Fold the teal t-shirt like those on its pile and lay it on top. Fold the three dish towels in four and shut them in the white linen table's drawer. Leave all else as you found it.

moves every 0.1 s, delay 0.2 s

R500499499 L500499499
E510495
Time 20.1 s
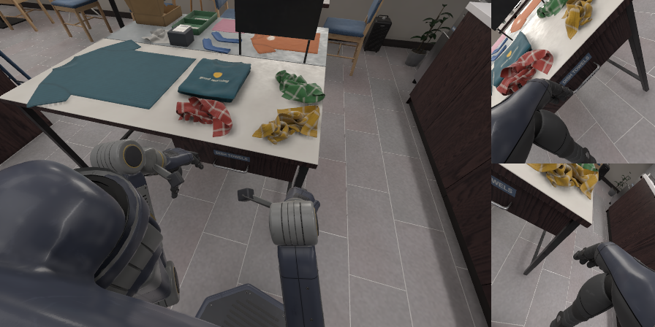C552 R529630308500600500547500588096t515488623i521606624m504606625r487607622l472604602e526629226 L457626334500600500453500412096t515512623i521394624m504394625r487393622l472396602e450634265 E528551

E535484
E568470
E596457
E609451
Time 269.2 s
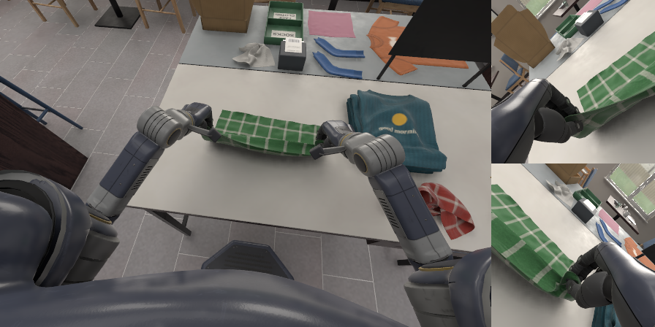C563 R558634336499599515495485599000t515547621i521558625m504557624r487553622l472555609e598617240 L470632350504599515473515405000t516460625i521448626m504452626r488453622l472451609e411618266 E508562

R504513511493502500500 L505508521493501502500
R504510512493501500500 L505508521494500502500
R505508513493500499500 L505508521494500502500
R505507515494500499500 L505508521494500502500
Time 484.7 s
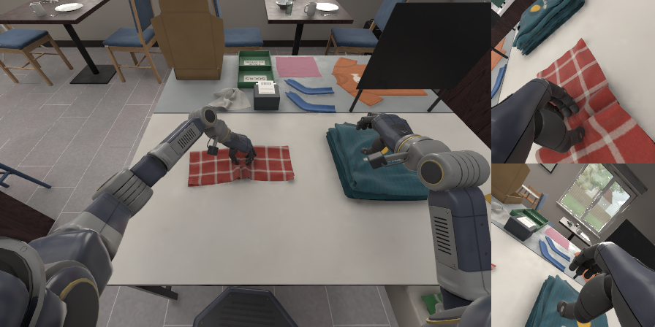C553 R582603352497587550495450586052t515513624i521580625m504580625r487581622l472583609e599618243 L496654371501600500400501492026t515471624i521431625m504430625r487431622l472429610e431602305 E505552

Lt500508500i501498500m500499500r500499500l501499500
Lt500508501i500496501m500497501r500497500l501497500
Lt500507501i500495501m500496501l500497500
Lt500508500i500492500m500493500r500495500l500495500
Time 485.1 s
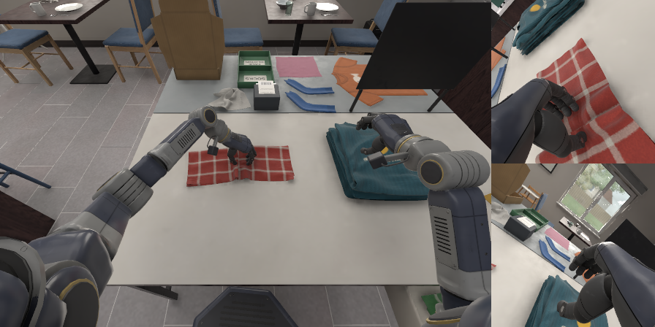C553 R582603352497587550495450587052t515513624i521580625m504580625r487581622l472583609e599618243 L496654371501600500400501492035t515479624i521429625m504429625r487428622l472427609e431602305 E505552

Lt500506500i500492500
Lm500495500r500498500
Lt500503500i500494500m500495500r500497500l500497500
Lt501503500m500495500l500497500
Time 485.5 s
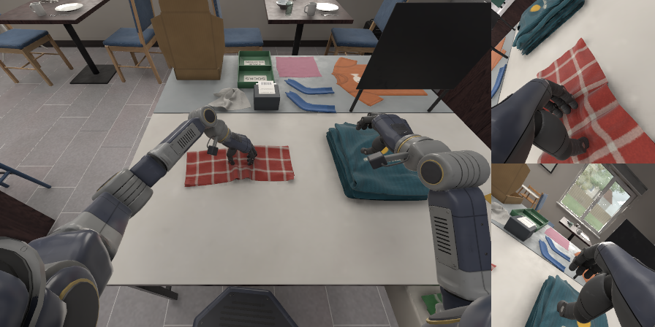C553 R582603352498587550495450586052t515513624i521580625m504580625r487581622l472583609e599618243 L495654371501600500400501492049t515487624i521422625m504423625r487424622l473422610e431602305 E505552

Lt501503500i499495499m500494500r500496500l500496500
Lt501504500i499495499m500494500r500496500l500496500
Li500495499m500495500r500496500l500496500
Lt501506500i500497500m500493500r500495500l500496500
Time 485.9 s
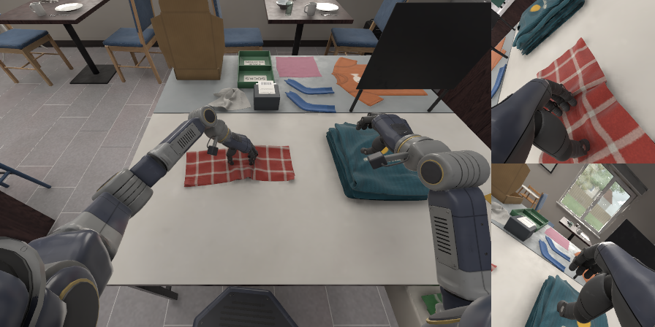C553 R582603352498587550495450587052t515513624i521580625m504580625r487581622l472583609e599618243 L495654371501600500400501492057t515490624i521417625m504418625r487421622l473418610e431602305 E505552

Li500501501m500495501r500497500
Lt500509500i500499501m500492501r500495500l500496499
hold
Lt500508500
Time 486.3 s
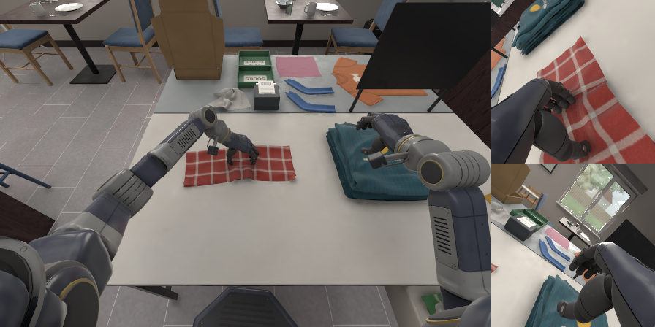C553 R582603352497587550495450587052t515513624i521580625m504580625r487581622l472583609e599618243 L496654371501600500400501492064t515492624i521413625m504413625r487415622l472413610e431602305 E505552

Lt500506499i500498500m500494500r500497500l500497499
Li500497500m500494500r500497500l500497499
hold
Lt500500501
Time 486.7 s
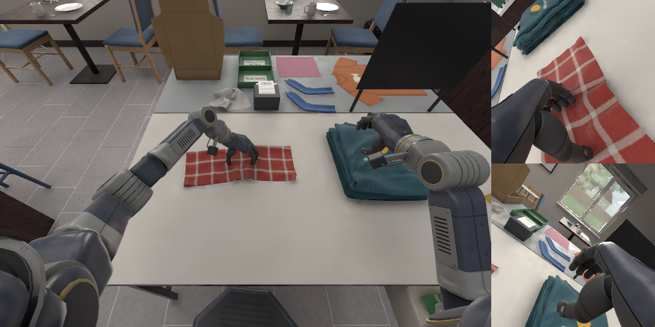C553 R582603352498587550495450586052t515513624i521580625m504580625r487581622l472583609e599618243 L495654371501600500400501492075t515500624i521411625m504409625r487411622l472410609e431602305 E505552

Lt500496501i500502500m500498500r500503500l500502501
Lt500488501i500505500m500503500r500505500l500504501
Lt500481500i500509500m500505500
Lt501477499i500511500m500507500
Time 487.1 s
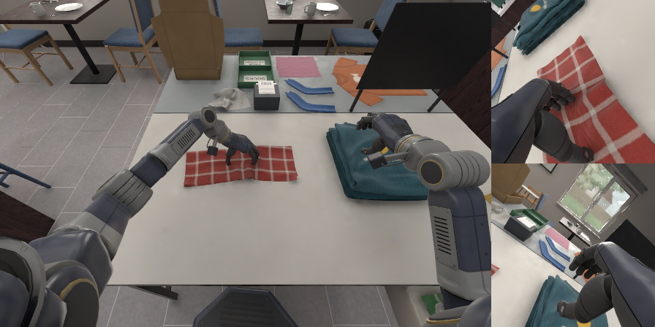C553 R582603352498587550495450587052t515513624i521580625m504580625r487581622l472583609e599618243 L495654371501600500400501492080t515502624i521409625m504406625r487409622l472408608e431602305 E505552

L500501499500501500500t501484499m500507500r500504500l500504500
Li500507500m500508500r500508500l500508500
L499500499i500506500m500508500r500510500l500510500
L499492499t499500500r500509500l500508500
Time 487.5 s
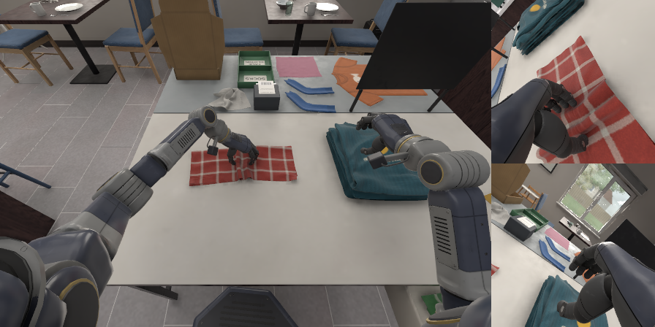C553 R582603352498587550495450586052t515513624i521580625m504580625r487581622l472583609e599618243 L495654371501600500400501492049t515480624i521419625m504413625r487415622l472413609e431602305 E505552

L499483499t500501500m500504500
L495479498t500505500i500498500m500499500r500499500l500499501
L489481497500499500500t500506500i500496500m500499500r500496500l500496500e488494500
L479484497500498500500t500512501i500490500m500494501r500489500l501490500
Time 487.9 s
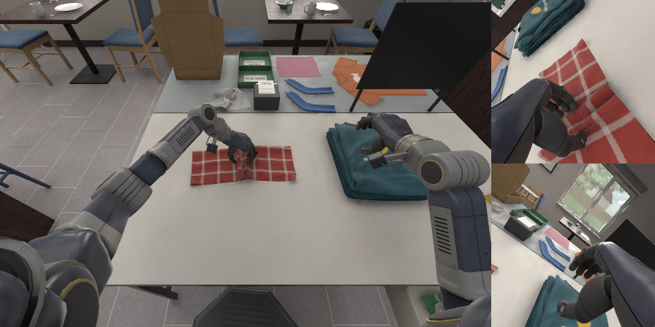C553 R582603352497587550495450587052t515513624i521580625m504580625r487581622l472583609e599618243 L495651371501600500400501493041t515479624i521425625m504420625r487425622l472423609e431601305 E505552

L468488495t500506501i500496500m500499501r500494500l500495500
L459491494500499500500t500504500i500497500m500499500r500496500l500496500
L454493494500499500500t500498500i500503500m500503500r500502500l500503500
L454496493500499500500t500493500i500502500m500501500
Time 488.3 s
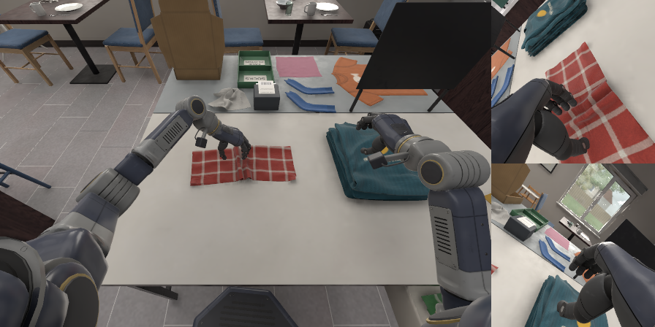C553 R582603352497587550495450586052t515513624i521580625m504580625r487581622l472583609e599618243 L487644369501600500400501491057t515489625i521417625m504417626r487417622l473415609e423600303 E505552

L457498493500499500500t500496500i500503500m500503500r500503500e479500487
L460500494500498500500t500496500m500502500r500503500l500502500
L463502495t500491499i500506500m500504500r500505500l500504500
L464505495499499500500t499500500i500501500m500501500
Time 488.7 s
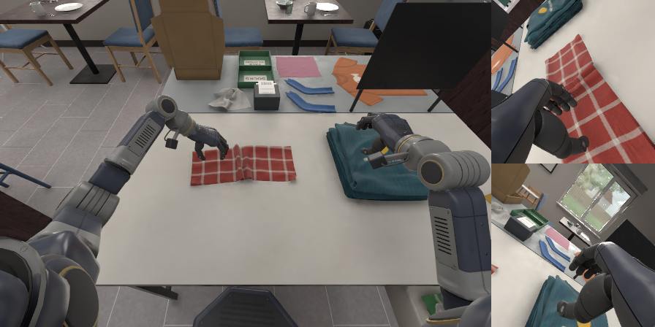C553 R582603352497587550495450586052t515513624i521580625m504580625r487581622l472583609e599618243 L469642367501600501401501489051t515485624i521420625m504419626r487419622l473418609e414602296 E505552

L465507496499498500500t500494499i500504499m500503499r500504500l500504500
L471507496t500501500i500502500m500504500l500502500
L479505497500499501500t500494500i500504500m500502500
L490502498t501487498i500507500m500503500
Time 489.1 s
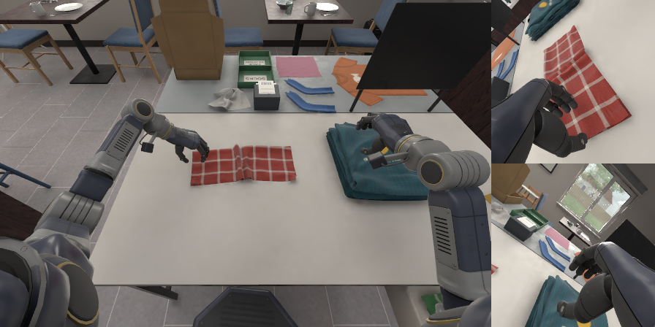C553 R582603352498587550495450587052t515513624i521580625m504580625r487581622l472583609e599618243 L451644365501600500401501487042t515480624i521423625m504422625r487424622l472422609e408603291 E505552

Lt500502500i501500500m500501500
L500500499500500500500
Li500497500
R498500499
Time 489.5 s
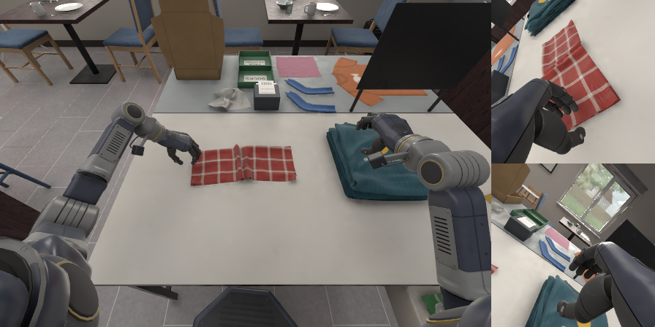C553 R582603352498587550495450587052t515513624i521580625m504580625r487581622l472583609e599618243 L445646364501600500401501486029t516471623i521429625m504426625r487425622l472423609e407603289 E505552

R491503501499500500500 L501499499
R483508504497500500500 L502499499
R473513507494500500500e499498517 L503499499
R467518509493501500500e498498522 L504500499
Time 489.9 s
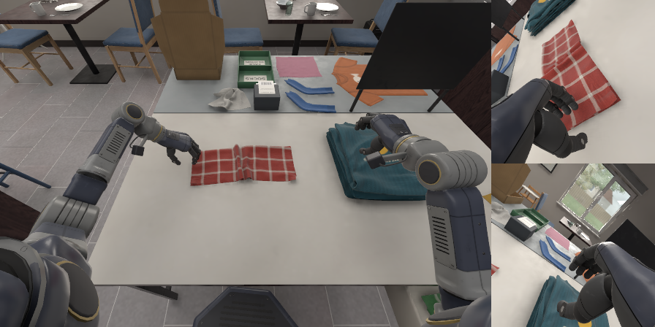C553 R580603352498587549495451587052t515513624i521580625m504580625r487581622l472583609e599619244 L445646364501600500401501486039t515480624i521426625m504426625r487425622l472423609e407603289 E505552

R464520510492501500500 L504500499500501501500
R464521510492500500500 L504500499
R465521510492500499500 L504499500
R466522510492501499500 L505500499
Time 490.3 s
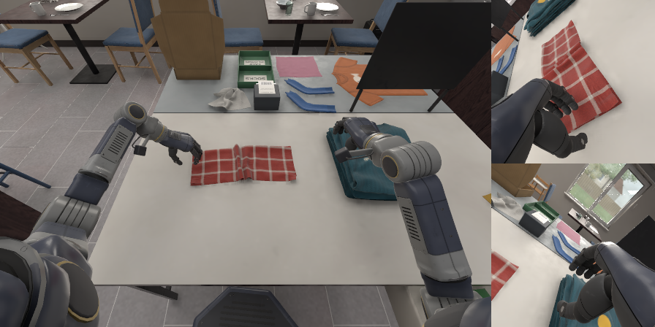C553 R567611356498592540496460592052t515513624i521580625m504580625r487581622l472583609e597618252 L447646364500600500401500486039t515480624i521426625m504426625r487425622l472423609e407603290 E505552

R467523510493501500500 L505500499500501500500
R468524510493500500500e491494525 L504500499
R468524511492500500500 L504500500
R469525511491501500500 L504501500500500501500
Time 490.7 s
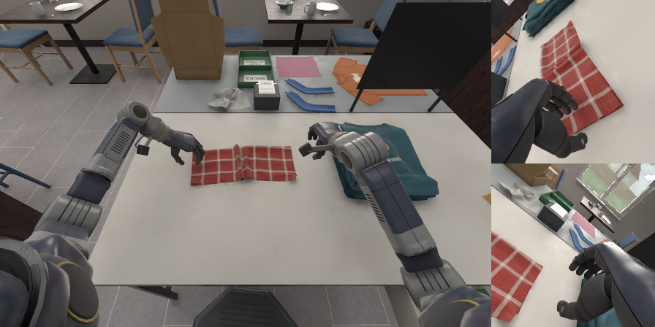C553 R552621360499596528496472596052t515513624i521580625m504580625r487581622l472583609e593618264 L449646364500600500401500487039t515480624i521426625m504426625r487425622l472423609e408604290 E505552

R470526511491502500500 L504501499
R471527512491502500500 L504501499e499497502
R471528512492501500500 L504502499
R473527512492501500500 L503502499
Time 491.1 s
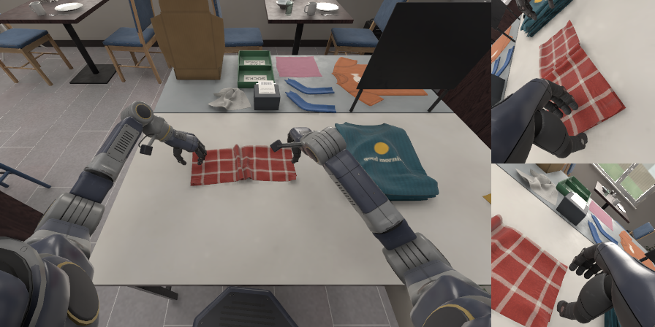C553 R538633365500599515498485599052t515513624i521580625m504580625r487581622l472583609e587615275 L450647365499600500401499487039t515480624i521426625m504426625r487425622l472423609e409603291 E505552

R479523509493501500500 L503501499500501500500
R486516506496501500500 L502501499
R493508502
R499501500500500501500
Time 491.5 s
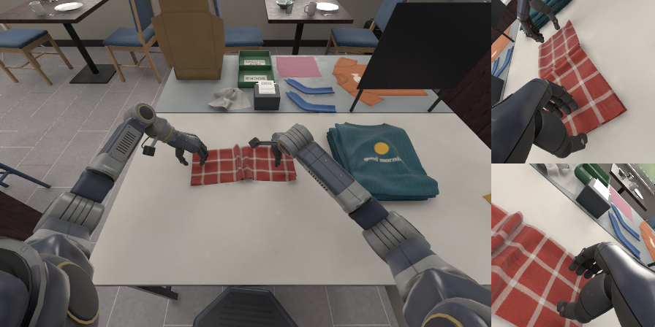C553 R526645369500600502499498600052t515513624i521580625m504580625r487581622l472583609e579611285 L452648365499600500401499488039t515480624i521426625m504426625r487425622l472423609e409603291 E505552

R501499499
R501499499500500500500
hold
hold
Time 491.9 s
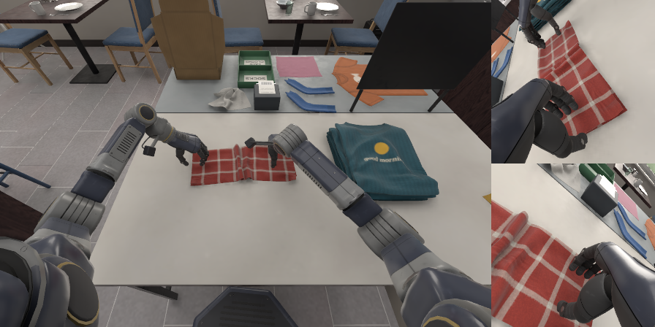C553 R524647370500600500500500600052t515513624i521580625m504580625r487581622l472583609e577611286 L452648365499600500401499488039t515480624i521426625m504426625r487425622l472423609e409603291 E505552

hold
L501499499
R502500499 L502499499
hold
hold
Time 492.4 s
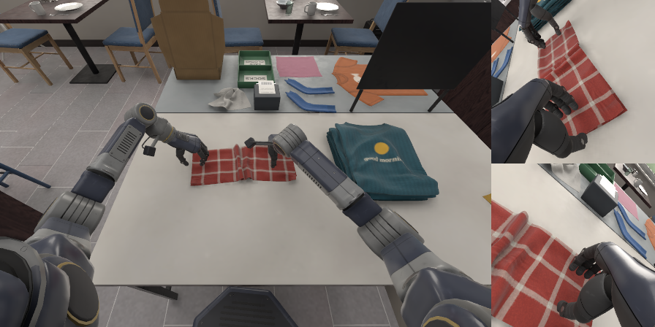C553 R524647370500600500500500600052t515513624i521580625m504580625r487581622l472583609e577611286 L452648365499600500401499488039t515480624i521426625m504426625r487425622l472423609e409603291 E505552

hold
R500501498 L500501499
R500504498e502498501 L501503499
R501507499 L501506498
R502509500 L500508498
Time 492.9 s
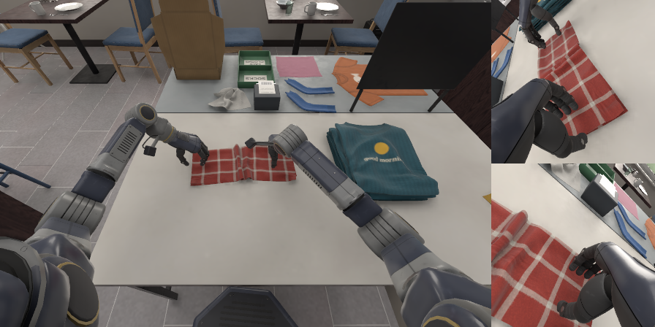C553 R524648370500600500500500600052t515513624i521580625m504580625r487581622l472583609e577611286 L452648365499600500401499488039t515480624i521426625m504426625r487425622l472423609e409603291 E505552

R501511499 L500509499
R500510499 L501509499
R500508499 L501507499
R500506499 L500504499
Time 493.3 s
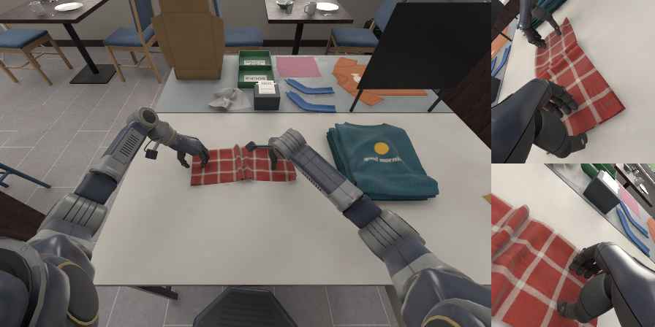C553 R525652370500600500500500600052t515513624i521580625m504580625r487581622l472583609e577612285 L452652365499600500401499488039t515480624i521426625m504426625r487425622l472423609e410604291 E505552

hold
L500501499
Rm500501500
hold
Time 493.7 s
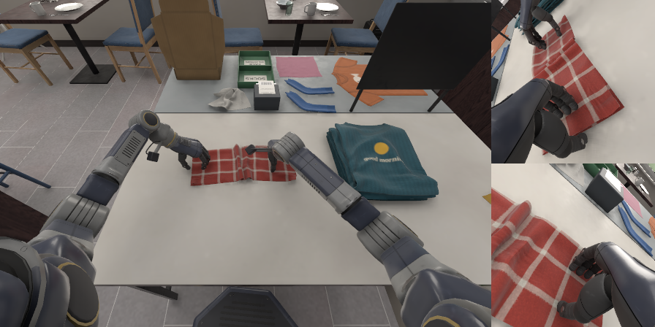C553 R525654370500600500500500600052t515513624i521580625m504580625r487581622l472583609e577613285 L452654365499600500401499488039t515480624i521426625m504426625r487425622l472423609e411605291 E505552

hold
L499501499
L497501499
L494501499i501499501
L491501498
L491501498
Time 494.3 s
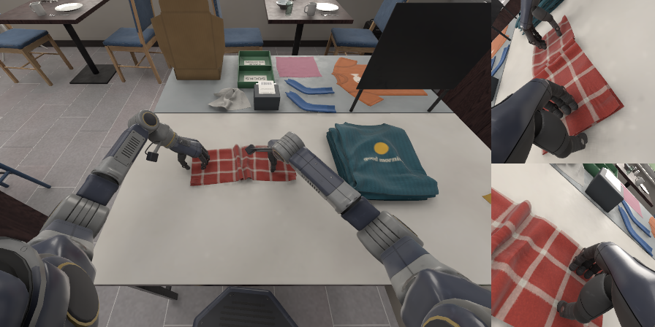C553 R524654371500600500500500600052t515513624i521580625m504580625r487581622l472583609e577613285 L452654365499600500401499488039t515480624i521426625m504426625r487425622l472423609e410605291 E505552

L491501498500500501500
L491501498i500502499
L491501498m499500500
Rm500501501 L491501499i499503499
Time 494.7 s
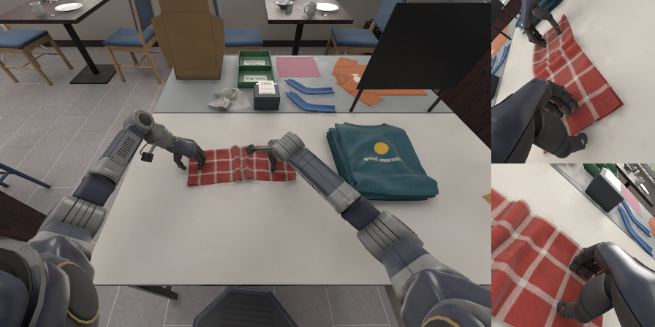C553 R525654371500600500500500600052t515513624i521580625m504580625r487581622l472583609e577613285 L448654364499600500401499488040t515480624i522424626m504426625r487425622l472423609e409605290 E505552

L491501499i499502500
L493501499
L495501499m501500500
L497501499
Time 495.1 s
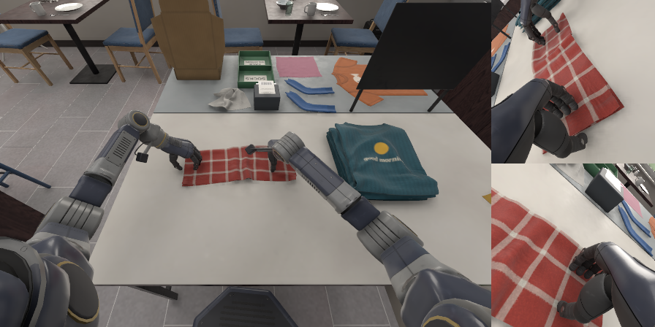C553 R525654371500600500500500600052t515513624i521580625m504580625r487581622l472583609e577612285 L445654364499600500401499488039t515480624i521426625m503426625r487425622l472423609e408605289 E505552

hold
Rm501501500
Lm500500501
Lt500498500i500503500m500502500r500502500l500503500
Rt500499501 L500501499t500495500m500501500r500506500l500506500
Rm500501501 L501501499t500498500m500503500r500504500l500502500
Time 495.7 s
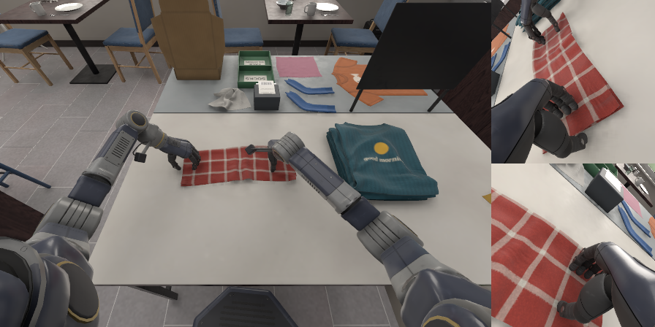C553 R525654371500600500500500600052t515513624i521580625m505580625r487581622l472583609e577613285 L444654364499600500401499488039t515480624i521426625m504426625r487425622l472423609e408605289 E505552

Lt500498500m500501500r500505500l500505500
L501501499500500500500t500492499i500505500m500503500r500504500
Rm499501500 L501501499t500497500m500504500r500502500l500503500
L501501499t500497500i500505500m500504500r500503500l500503500
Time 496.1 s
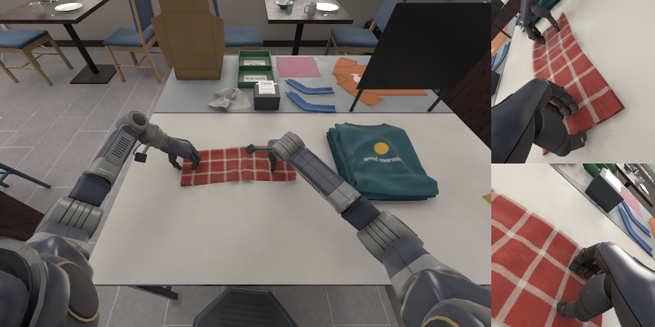C553 R525654371500600500500500600052t515513625i521580625m505580626r487581622l472583609e577612285 L444654364499600500401499488034t515477624i521428625m504428625r487431622l472429610e408605289 E505552

Rt500499499 L501501499500500500500t500499501i500504500m500504500
L502501499t500497500m500501500r500504500l500504500
Lt501488497i500507498m500503499l500504500
L501501499500500500500t502480494i500511497m500505499r500504500l500504500
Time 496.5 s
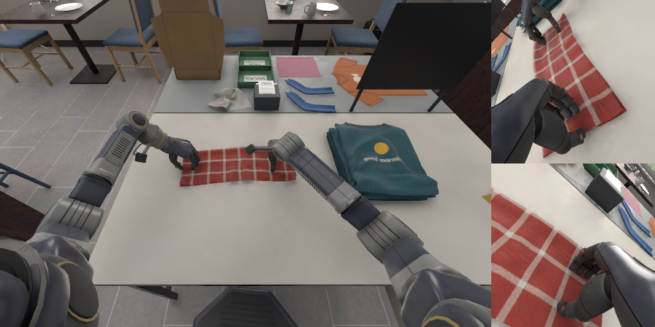C553 R524654371500600500500500600052t515513625i521580625m504581625r487581622l472583609e577612285 L444654364500600500401500488024t515472624i521433625m504433625r487435622l472432610e408605289 E505552

L502501499t502482494i500510497m500505498
Lt501488496i500507498m500504499l500502500
Li500506499m500503500r500502500l500502500
Rt500501500 L501500499m500503500r500502500
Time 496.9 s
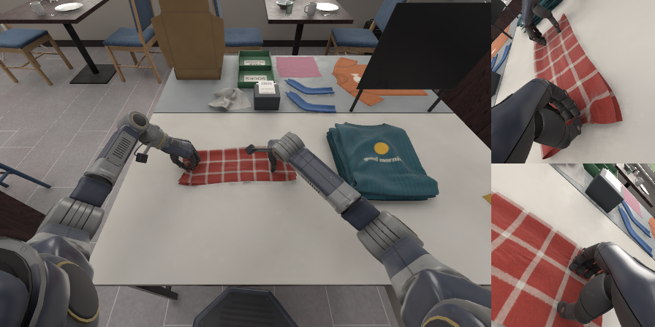C553 R524654371500600500500500600053t515513624i521580625m504581625r487581622l472583609e577613285 L445654364500600500401500488004t517458620i521441623m504437624r487438622l472437610e409605289 E505552

Lt500492497i500507498m500504499r500503500l500502500
Lt500491497i500507498m500504499l501503500
Li499508498m500504499r500502500
Rt501500501 Lm500504499r500502500
Lt500490496i499509497m500505499l500502500
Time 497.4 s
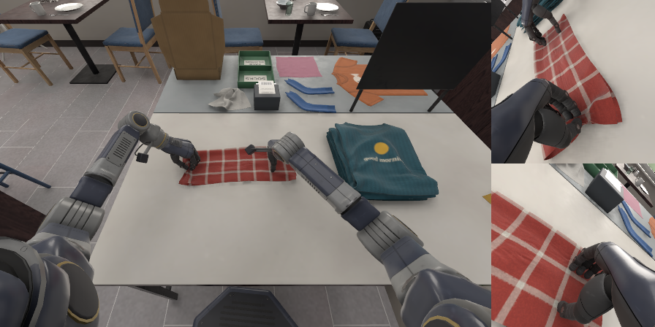C553 R524654371500600501500499600052t515513624i521580625m504581625r487581622l472583609e577613285 L445654364500600500401500488002t517457621i521441624m504439624r487442622l472440610e409605289 E505552

Rm500499500 L500501499500500500500r500502499
hold
Lt501489496i500509497
Rt501500500
Lr500501500
Li500510497m500505498l500501500
Rm500501500 Lt500489495
Rt501500499 L500500499500500499500r500502500
L501496499501500498500t500488495
L502490499501500496500
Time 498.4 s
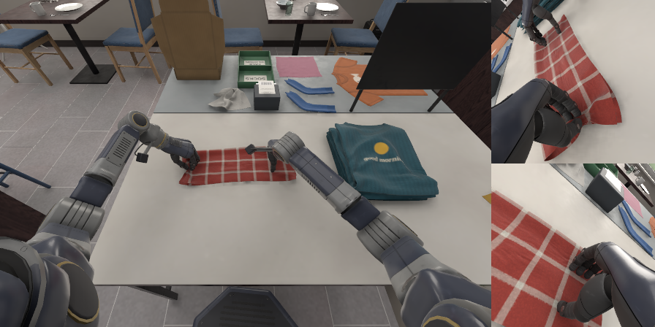C553 R524654371500600500500500600052t515513625i521580625m504580625r487581622l472583609e577612285 L445654364501600500401501488001t517457621i521442625m504441625r487444622l472443610e409605289 E505552

L504484500501500493500i499510496
L505481500501500492500i499511496l500501500
L506481500501500492500e498496501
L507481500501500492500
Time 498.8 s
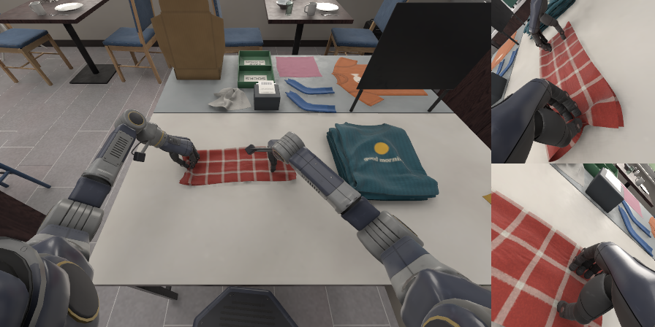C553 R525654370500600500500500600052t515513624i521580625m504580625r487581622l472583609e577613285 L447650364507600501401507488001t517457621i521442625m503441624r487446622l472444610e409605289 E505552

Rt500500501i500501500 L508481499501501493500m501505498
L508483499500501494500
Rm500501501 L507487500500500495500
L505492500500500496500
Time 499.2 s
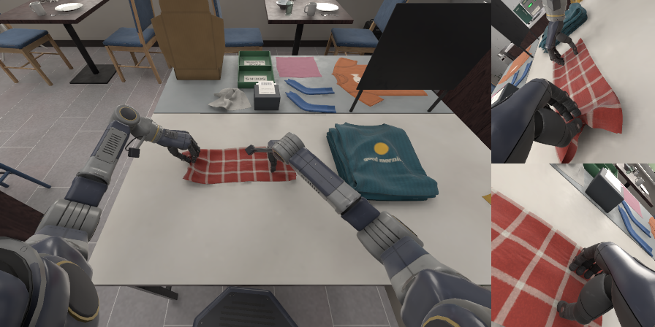C553 R525655370500600500500500600052t515513624i521580625m504580625r487581622l472583609e577613285 L450643365519598503402519489000t517457621i521442625m504442624r487446622l472444610e408605288 E505552

L503496499
hold
hold
hold
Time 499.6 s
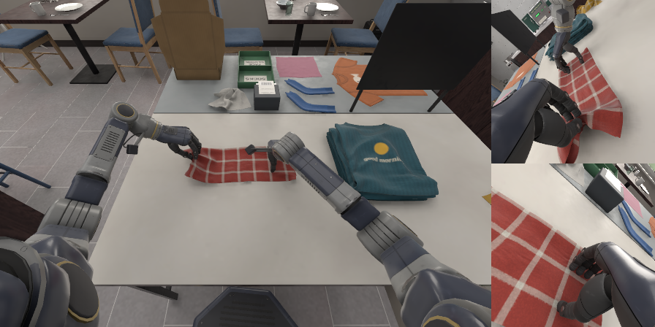C553 R525654370500600500500500600052t515513625i521581625m504580625r487581622l472583609e577613285 L452639365524597502404525489000t517457621i521442625m504442624r487446622l472444610e408605289 E505552

R502493497501500500500 L506493500
R503483496502500500500 L512486501500500501500
R506471496504500500500 L517480501500501502500
R509463494504500500500m500499499 L520476500500501502500
R511463493504500500500 L521477500500501502500
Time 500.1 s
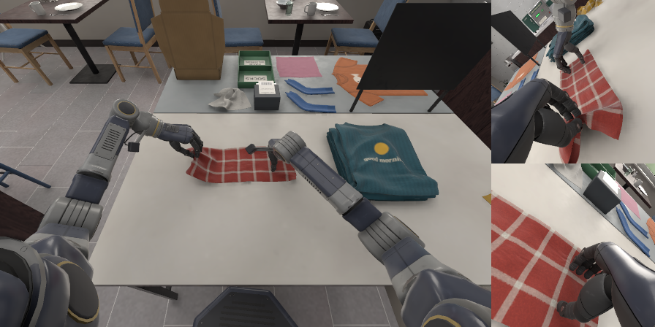C553 R525652370500600501500499600053t515513625i521581625m504581626r487581622l472583609e578613284 L454637365524597502404524489000t517457621i521442625m504442624r487446622l472445609e409604290 E505552

R513467492505500500500e513496497 L521480500500501502500
R517470491506499500500e516499492 L520484500500501502500
R521473490507499500500e516502487 L519487500500501502500e503491510
R525476489507499500500 L518487500500500503500
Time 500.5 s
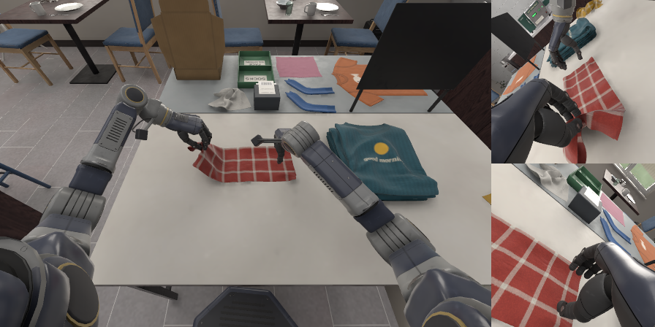C553 R529636368500600509500491600052t515513625i521581625m504580625r487581622l472583609e582611283 L463626366521598502403521491000t517457621i521442625m504442624r487446622l472445609e410601294 E505552

R529477488507499500500 L517488500500500503500
R532478487507499500500 L516491500500501503500
R534479487508498500500 L514492500500501503500
R533479487508498500500e515505474 L512494500500500503500
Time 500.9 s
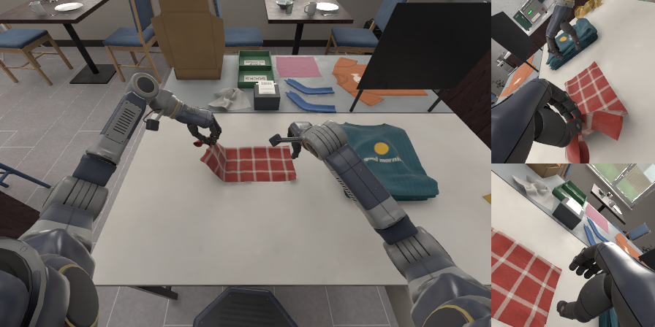C553 R538626364500598518498482598052t515513625i521581625m504580625r487581622l472583609e589613275 L470622366517599501402517491000t517457621i521442625m504442624r487446622l472445609e412597298 E505552

R532478486507499500500e513503475 L510495500500500502500
R530478486507499501500e509504475 L508496500500501502500t500487495
R529479486508499501500e507505474 L506497500500500502500
R529480485509499500500e506505474 L505498499500500503500
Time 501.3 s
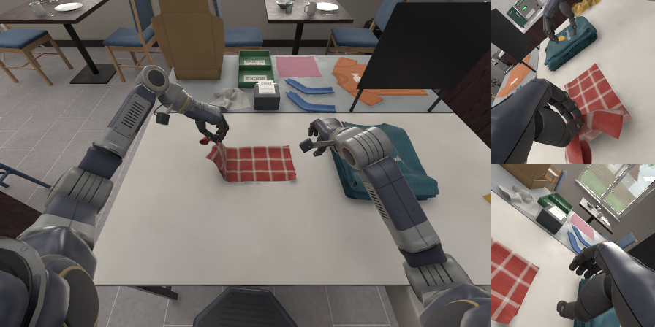C553 R555615359499595531496469595052t515513625i521581625m504580625r487581622l472583609e595616263 L476618367512599501401512492000t517457621i521442625m504442624r487446622l472445609e414595302 E505552

R528480485508500500500 L504498499r500501500
R523484488506500500500 L502499499500501502500
R516489491505499500500 Lm500505498
R508494495 L500500499500500501500
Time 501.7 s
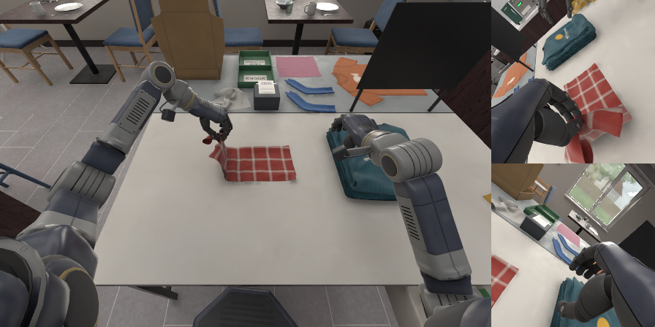C553 R568605353498590543495457590052t515513625i521581625m504580625r487581622l472583609e598618252 L478617367509600501401509493000t517457622i521441625m504442625r487446622l472445609e415593304 E505552

hold
L500499499i499512496
hold
hold
